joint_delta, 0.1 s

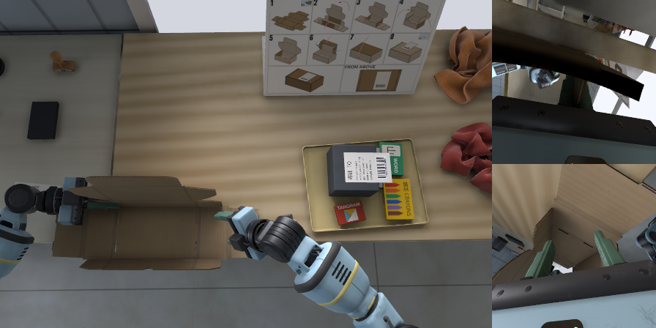R joints 89 54 -61 111 87 -63 104, 518 -165 61, 19 58 -79, -76 -43 -49, 63. L joints 75 32 -43 70 126 -70 99, 586 118 42, -1 -98 -21, 100 0 -5, 2. Torso joints 343. Base. Camera 412 -213 1023, 27 0 -96, -1 -100 0

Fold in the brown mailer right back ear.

R448530532492535579553492 L498499500498500500496498 B500500500
